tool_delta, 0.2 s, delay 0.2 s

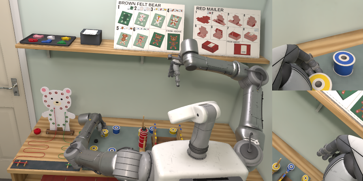R 237 496 1125, 0 100 0, -11 0 99, 104, tips 9 -10 133, 25 112 135, 7 113 135, -11 113 131. L -154 1017 1312, 47 88 0, 0 0 -100, 50, tips 13 -17 134, 26 -82 136, 7 -83 136, -11 -43 71. Base. Camera 1058, 3 46 89, 100 -7 0

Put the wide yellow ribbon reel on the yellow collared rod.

R500500500500500500500 L513500478500500500484t500487499i499506499m500507498r500499495 B500500500
